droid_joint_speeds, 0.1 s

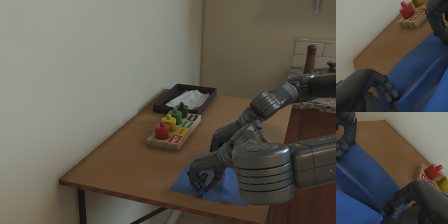R joints 67 34 -80 115 -146 80 -111, 466 -63 915, 4 1 -100, 98 19 4, 0, tips 16 41 123, 23 55 125, 6 55 125, -10 41 65, -22 39 59. L joints 87 43 -105 119 34 -63 82, 469 112 915, 11 -2 -99, -97 21 -11, 11, tips 16 -39 121, 23 -65 124, 6 -65 124, -10 -40 63, -21 -39 57. Torso joints 318. Base. Camera 180 1085 1531, 36 -86 -36, -92 -39 1

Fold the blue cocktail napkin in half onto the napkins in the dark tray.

[0.00, 0.00, 0.00, 0.00, 0.00, 0.00, 0.00, 0.99, 0.000, 0.000, 0.000, 0.000, 0.000, 0.000, 0.000, 0.000, 0.000, 0.000, 0.000, 0.000, 0.000, 0.000, 0.000, 0.00, 0.00, 0.00, 0.00, 0.00, 0.00, 0.00, 0.70, -0.002, -0.012, 0.001, 0.000, 0.000, 0.000, 0.000, 0.000, 0.000, 0.000, 0.000, 0.000, 0.000, 0.000, 0.000, 0.000, 0.000, 0.000, 0.00]
